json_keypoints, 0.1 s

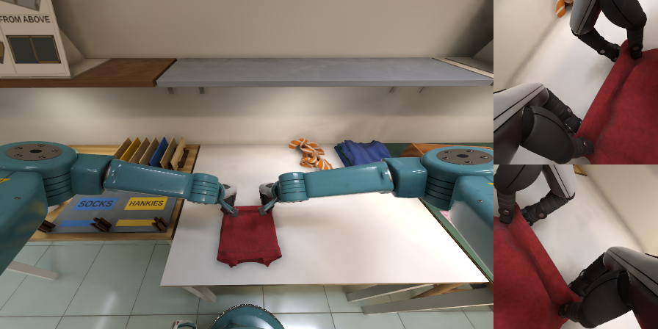R 466 -74 802, -13 -5 -99, 93 34 -14, 3, tips 16 34 125, 22 52 126, 4 52 126. L 461 64 803, -13 4 -99, -93 34 14, 3, tips 16 -32 125, 22 -51 126, 2 -50 126. Base. Head 0 46. Camera 158 0 1339, 70 0 -72, 0 -100 0
{"right": {"points": [481.9, -68.6, 921.2, 455.4, -78.2, 804.0, 477.0, -70.3, 800.7], "thumb": [16.1, 33.8, 125.0], "index": [21.9, 51.9, 126.1], "middle": [4.0, 52.1, 126.2]}, "left": {"points": [476.8, 59.1, 921.6, 450.0, 68.3, 804.5, 471.4, 60.4, 801.2], "thumb": [15.9, -32.4, 125.4], "index": [21.6, -50.8, 125.8], "middle": [1.5, -50.1, 125.6]}, "base": [0.0, 0.0, 0.000], "head": [-0.001, 0.799]}

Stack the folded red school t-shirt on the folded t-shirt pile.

{"right": {"points": [481.5, -69.4, 922.5, 456.6, -78.7, 805.1, 475.2, -72.0, 802.3], "thumb": [19.0, 68.2, 109.3], "index": [18.4, 28.7, 114.4], "middle": [4.9, 40.0, 119.2]}, "left": {"points": [476.0, 60.0, 923.6, 451.2, 68.8, 806.2, 469.7, 61.9, 803.4], "thumb": [19.0, -69.1, 109.3], "index": [18.1, -26.9, 113.9], "middle": [4.7, -39.0, 119.5]}, "head": [-0.001, 0.796]}
